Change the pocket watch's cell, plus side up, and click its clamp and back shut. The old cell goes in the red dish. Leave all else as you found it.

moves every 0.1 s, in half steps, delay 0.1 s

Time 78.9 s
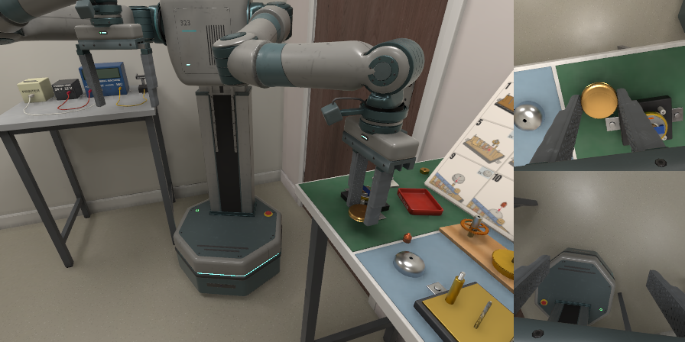C529 R418547423500600500400500509128e338498445 L547585361500600501471499596047e487521422

L500524502
hold
hold
hold
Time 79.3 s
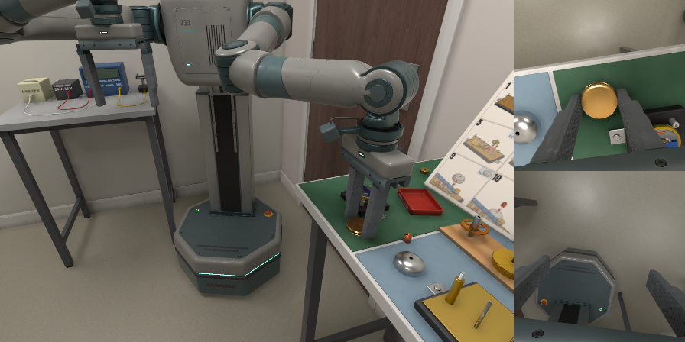C529 R418547423500600500400500509128e338498445 L547591361500600500470500596047e488525423

L500498502500500500512
hold
hold
hold
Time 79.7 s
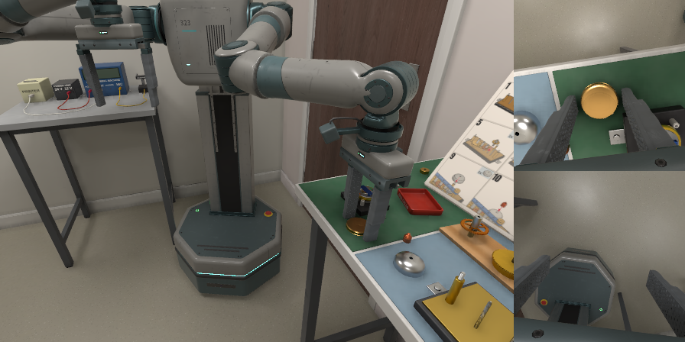C529 R418547423500600500400500509128e338498445 L546591361500600500470500596059e488525423

L500496502
L500478502
L501456506
L510430523
L520420550500500500487e486464498
L533436580e480476501
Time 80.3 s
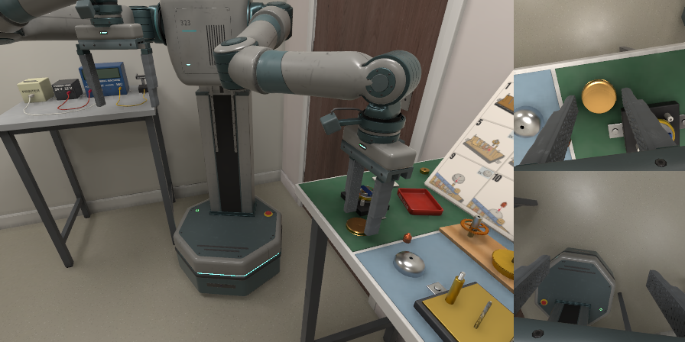C529 R418547423500600500400500509128e338498445 L547586362500600500470500596059e487522423

L542466601e477494506
L540500599
L533518580
L520528550
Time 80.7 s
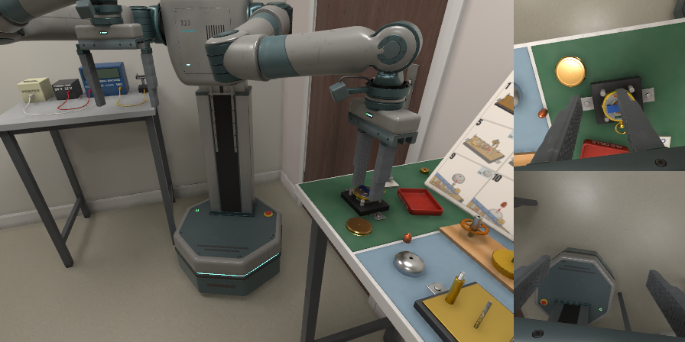C529 R418547423500600500400500509128e338498445 L553579375500600499470501595046e483520423

L510528525
L503518510
L501508504
hold
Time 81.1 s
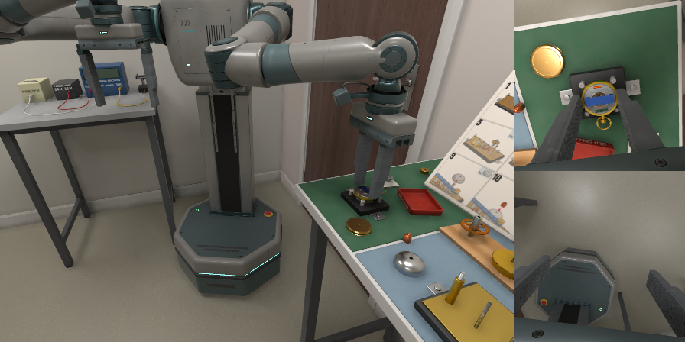C529 R418547423500600500400500509128e338498445 L555583381500600500471500596046e482523424

hold
hold
L500500502500500500460
L500498502500500500460
L500498502500500500463
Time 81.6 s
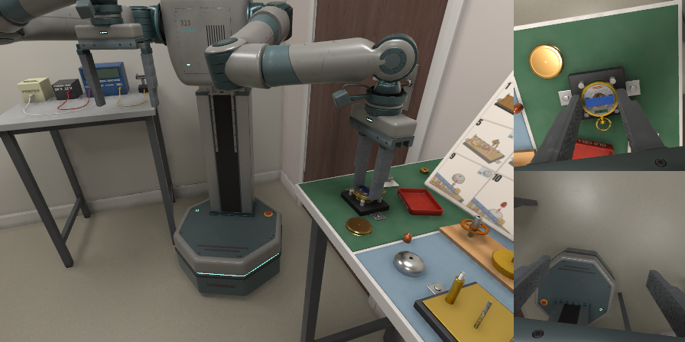C529 R418547423500600500400500509128e338498445 L555584381500600500470500596037e482523424

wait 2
L499494504
L499490508
L498486510
L496480515
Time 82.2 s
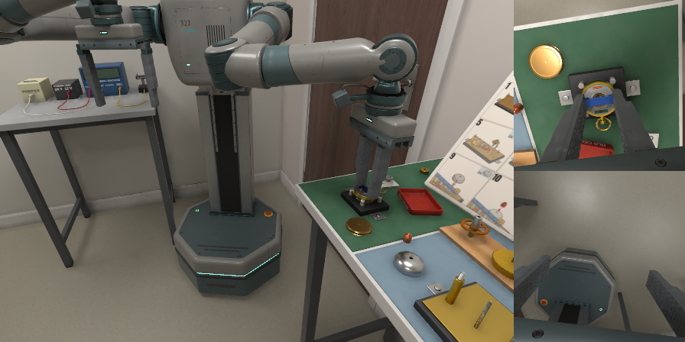C529 R418547423500600500400500509128e338498445 L555584381500600500471500596035e482524424

L495472519
L494466527500492500500
L495470535500482500500
L500480538500470500500
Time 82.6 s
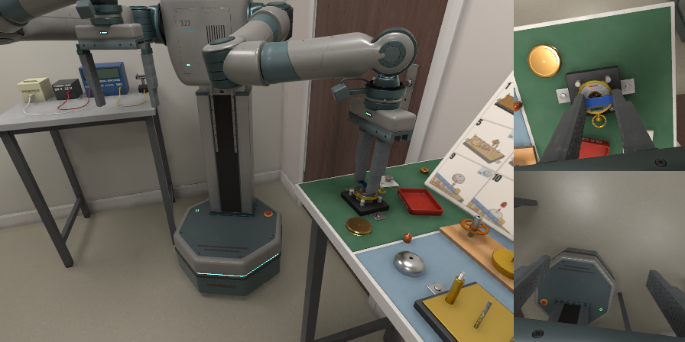C529 R418546423500600500400500509128e338498445 L555580383500600500470500595035e480522424

L505488546502462502500
L508494551502456502500
L511498557500454500500
L511504557500454500500e492504503
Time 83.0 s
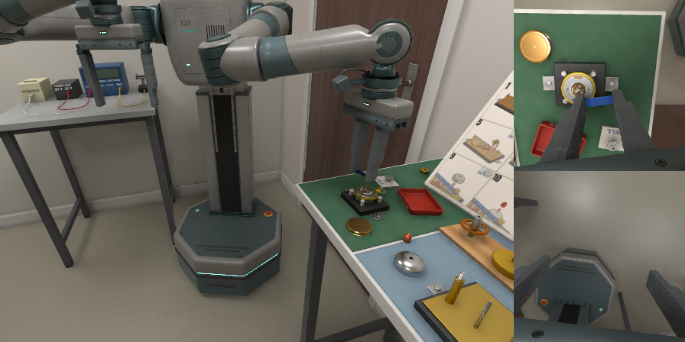C529 R418547423500600500400500509128e338498445 L555578390500600500452500588035e479521425

L510512555500454500500e494506503
L509524545502456500500e496508503
L507536535502456500500e499522504
L505546521502456500500e501524504
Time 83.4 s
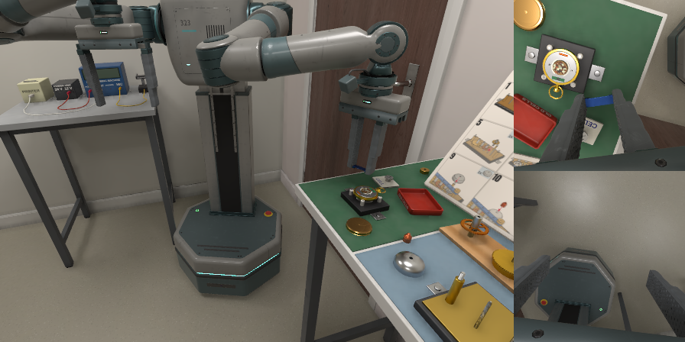C529 R418547423500600500400500509128e338498445 L557580399500600499431500573035e477522425

L504552514500454500500
L501550506500460500500
L501542504500472500500
L500528502500484500500
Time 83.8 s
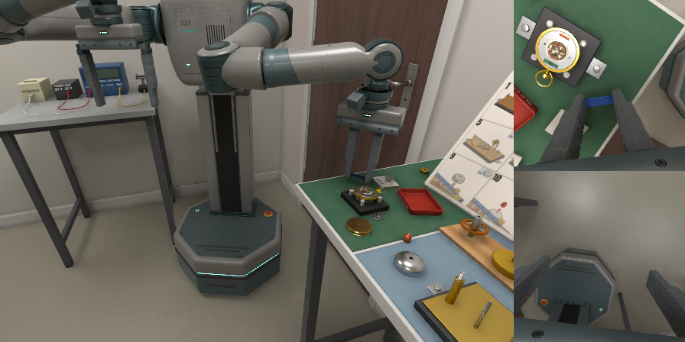C529 R418547423500600500400500509128e338498445 L557588401500600500415500553035e477526426

hold
hold
hold
hold
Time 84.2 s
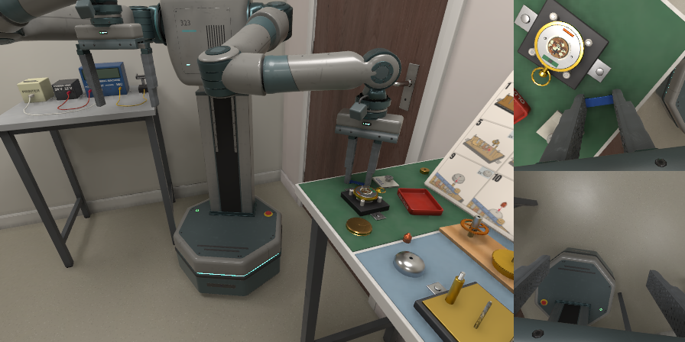C529 R418547423500600500400500509128e338498445 L557591401500600500412500547035e477528427

L500500502500500500510
hold
hold
hold
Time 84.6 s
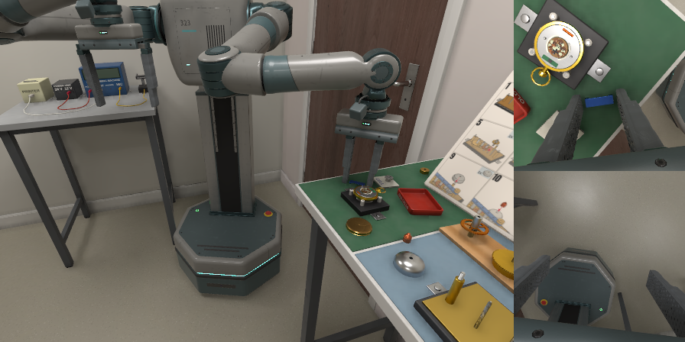C529 R418547423500600500400500509128e338498445 L557591401500600500412500547045e477528427

L500492502500496500500
L500478502502488500500
L500460502506478499500
L500448500510468498500
L501446496512460498500
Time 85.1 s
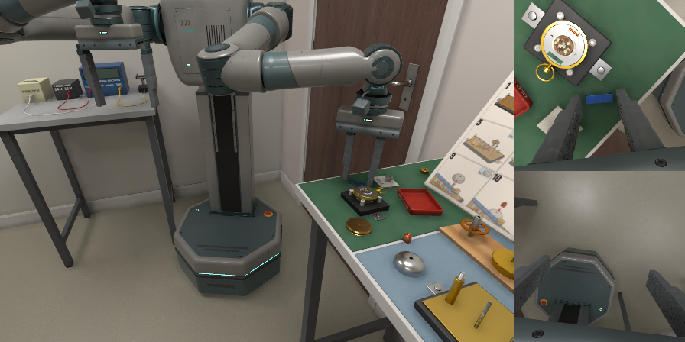C529 R418547423500600500400500509128e338498445 L557588401500600502409499541045e477526426

L500448486512456498500
L496456474512454500482
L494466462512456500500
L493480455512456500500
